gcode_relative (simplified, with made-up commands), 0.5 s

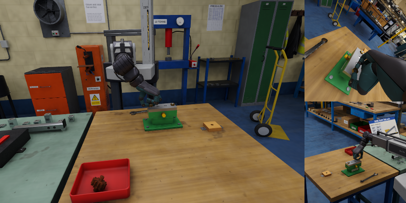R 597 295 96, -1 -1 -100, -31 95 -1, 0, tips 18 33 104, 19 61 104, 6 33 80, -9 30 73, -16 31 63. Base. Camera 1295 414 394, -92 -15 -36, -15 99 -2

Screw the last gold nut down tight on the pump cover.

G91 G1 X-0.7 Y-2.6 Z-0.4 A0.0 B0.1 C-58.9 S0.0
M100 (index) 0.0 -1.1 -0.6
M100 (middle) -0.4 -1.9 -6.3
M100 (ring) 0.3 -0.8 -6.2
M100 (little) -0.6 1.6 -4.4
